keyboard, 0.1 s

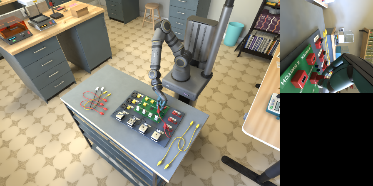R 81 853 654, -33 78 -53, 73 -15 -67, 3, tips 12 29 104, 14 50 105, 6 38 52. Base. Camera 1758, -4 73 68, 100 5 0

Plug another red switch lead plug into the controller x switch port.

> thumb 0 -2 0 index 0 2 0
